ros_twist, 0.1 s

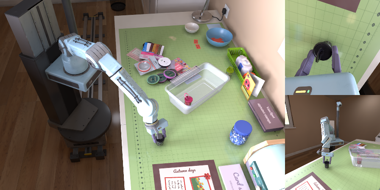R 713 -285 51, 33 -22 -92, -55 -84 0, 47. Base. Camera 925 -927 1141, -27 61 -75, 92 40 0

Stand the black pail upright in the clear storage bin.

twist: {linear: {x: 0.002, y: 0.006, z: 0.082}, angular: {x: 0.00, y: 0.00, z: 0.00}}
gripper: {position: 0.037}
cmd_vel: {linear: {x: 0.000, y: 0.000}, angular: {z: 0.00}}
